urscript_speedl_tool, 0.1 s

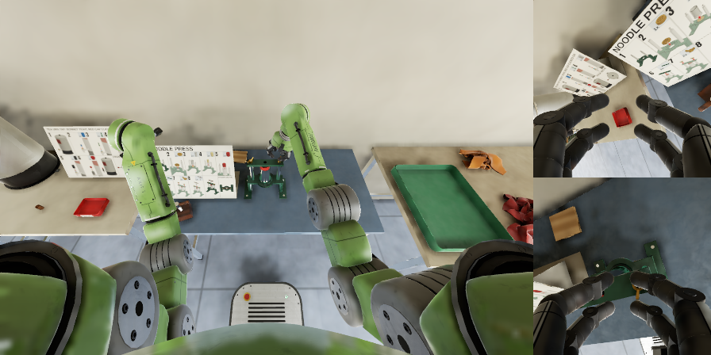R 49 589 551, -18 95 25, 93 25 -28, 16, tips 18 -16 147, 18 16 146, -18 16 147, -18 -17 147. L -462 474 444, -55 71 45, 60 71 -38, 28, tips 18 22 147, 18 -22 147, -18 -22 147, -18 22 147. Base. Head 0 54. Camera 884, 0 82 58, 100 0 0

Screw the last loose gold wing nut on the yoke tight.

speedl(in_tool([0.000, 0.000, 0.000, 0.00, 0.00, 0.00]), a=5) # right
rq_move(221) # right
set_thumb([0.000, 0.000, 0.000]) # right
set_index([0.000, -0.001, 0.010]) # right
set_middle([0.000, 0.000, 0.000]) # right
set_ring([0.000, 0.000, 0.000]) # right
speedl(in_tool([0.000, 0.000, 0.000, 0.00, 0.00, 0.00]), a=5) # left
rq_move(200) # left
set_thumb([0.000, 0.000, 0.000]) # left
set_index([0.000, 0.000, 0.000]) # left
set_middle([0.000, 0.000, 0.000]) # left
set_ring([0.000, 0.000, 0.000]) # left
set_base([0.000, 0.000, 0.00])
set_head([0.00, 0.00])
